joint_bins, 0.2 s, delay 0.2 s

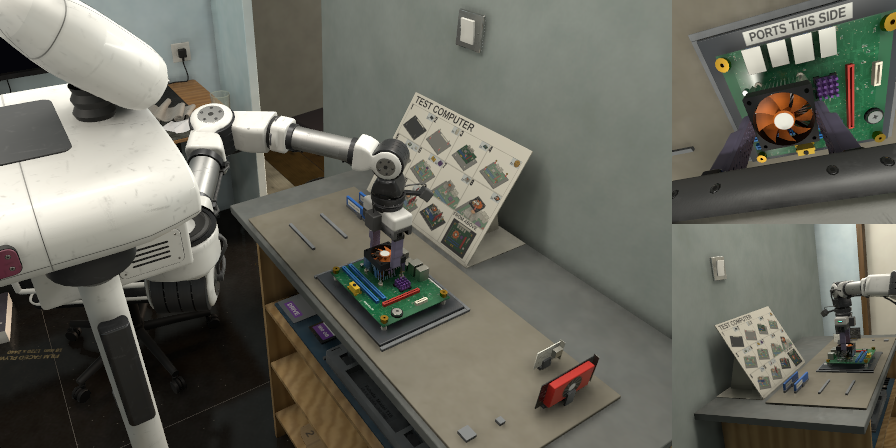R joints -65 107 88 115 74 85 -50, 677 48 94, 0 0 -100, 1 -100 0, 65. Torso joints 595. Base. Camera 84 -765 827, 42 72 -55, 86 -50 0

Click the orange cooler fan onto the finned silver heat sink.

128 128 128 128 128 128 128 173 128 128 128 128
